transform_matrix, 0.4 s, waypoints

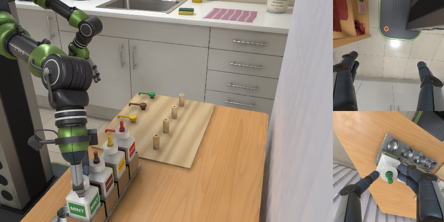R 538 -445 915, -5 6 -100, -51 86 8, 41, tips 0 -29 145, 12 29 147, -12 28 147. L 122 222 820, 0 0 -100, -100 0 0, 126, tips 0 75 145, 12 -74 147, -12 -74 147. Base. Camera 873 -877 1394, -27 82 -50, 95 32 1
right matrix: -0.858 -0.511 -0.048 0.538 -0.513 0.856 0.064 -0.445 0.009 0.079 -0.997 0.915; gripper: 0.041; thumb: 0.000 -0.029 0.145; index: 0.012 0.029 0.147; middle: -0.012 0.028 0.147
left matrix: 0.000 -1.000 -0.002 0.122 -1.000 0.000 0.000 0.222 0.000 0.002 -1.000 0.820; gripper: 0.126; thumb: 0.000 0.075 0.145; index: 0.012 -0.074 0.147; middle: -0.012 -0.074 0.147
base: 0.000 0.000 0.000

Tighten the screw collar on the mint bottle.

right matrix: -0.660 -0.749 -0.052 0.539 -0.751 0.659 0.046 -0.446 0.000 0.069 -0.998 0.915
left matrix: 0.000 -1.000 -0.002 0.122 -1.000 0.000 0.001 0.222 -0.001 0.002 -1.000 0.820
